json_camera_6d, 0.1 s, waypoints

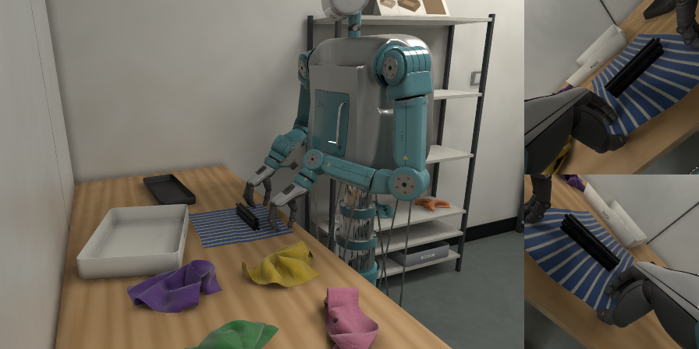R -11 103 1460, 2 96 29, -92 13 -36, 28, tips 15 25 124, 21 68 125, 4 69 126. L 66 159 1269, 2 96 28, 93 -12 36, 28, tips 15 -25 124, 21 -68 125, 4 -68 125. Base. Camera 532, -2 -96 -29
{"right": {"position": [-0.011, 0.103, 1.460], "rotation": [0.385, 0.255, -0.887, -0.923, 0.130, -0.363], "gripper": 0.028, "thumb": [0.015, 0.025, 0.124], "index": [0.021, 0.068, 0.125], "middle": [0.004, 0.069, 0.126]}, "left": {"position": [0.066, 0.159, 1.269], "rotation": [-0.377, -0.256, 0.890, 0.926, -0.123, 0.357], "gripper": 0.028, "thumb": [0.015, -0.025, 0.124], "index": [0.021, -0.068, 0.125], "middle": [0.004, -0.068, 0.125]}, "base": [0.000, 0.000, 0.000]}

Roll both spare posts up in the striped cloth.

{"right": {"position": [-0.011, 0.106, 1.461], "rotation": [0.397, 0.246, -0.884, -0.918, 0.135, -0.374], "gripper": 0.028, "thumb": [0.015, 0.025, 0.124], "index": [0.021, 0.068, 0.126], "middle": [0.004, 0.068, 0.125]}, "left": {"position": [0.067, 0.162, 1.270], "rotation": [-0.377, -0.256, 0.890, 0.926, -0.124, 0.357], "gripper": 0.028, "thumb": [0.015, -0.025, 0.124], "index": [0.021, -0.068, 0.125], "middle": [0.004, -0.069, 0.125]}, "base": [0.000, 0.000, 0.000]}
